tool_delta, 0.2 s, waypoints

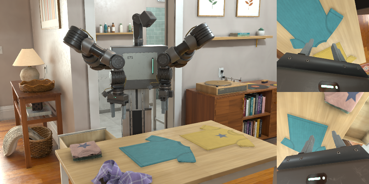R -113 441 1484, 0 100 0, -84 0 55, 59. L 144 442 1593, 0 100 0, 31 0 95, 60. Base. Camera 1445, 0 21 98, 100 1 0

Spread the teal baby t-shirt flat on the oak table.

R492500531500500513494 L521513530500500480495 B500500500
